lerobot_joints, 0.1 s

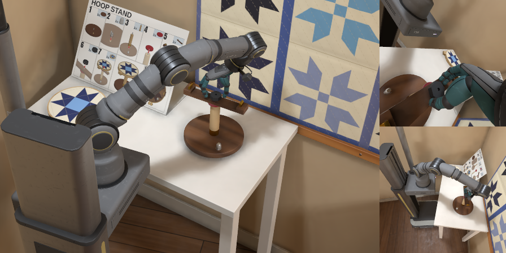R joints 49 47 24 63 9 98 -135, 441 -205 187, 2 0 -100, -25 97 -1, 44, tips 13 11 105, 20 67 105, 5 67 105. Torso joints 542. Base. Camera -1040 -696 1425, 70 27 -66, 37 -93 1
{"j1.pos": 49.5, "j2.pos": 47.5, "j3.pos": 23.8, "j4.pos": 63.0, "j5.pos": 9.1, "j6.pos": 97.7, "j7.pos": -134.5, "grip.pos": 55, "thumb_x.pos": 12.7, "thumb_y.pos": 10.6, "thumb_z.pos": 104.6, "index_x.pos": 20.0, "index_y.pos": 67.4, "index_z.pos": 105.3, "middle_x.pos": 5.5, "middle_y.pos": 67.5, "middle_z.pos": 105.4, "t1.pos": 541.6, "forward.pos": 0.0, "left.pos": 0.0, "turn_left.pos": 0.0}

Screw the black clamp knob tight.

{"j1.pos": 45.3, "j2.pos": 52.3, "j3.pos": 24.5, "j4.pos": 55.3, "j5.pos": 1.0, "j6.pos": 106.6, "j7.pos": -145.1, "grip.pos": 55, "thumb_x.pos": 12.6, "thumb_y.pos": 10.9, "thumb_z.pos": 104.6, "index_x.pos": 20.3, "index_y.pos": 68.1, "index_z.pos": 105.1, "middle_x.pos": 5.5, "middle_y.pos": 67.5, "middle_z.pos": 105.4, "t1.pos": 541.6, "forward.pos": 0.0, "left.pos": 0.0, "turn_left.pos": 0.0}
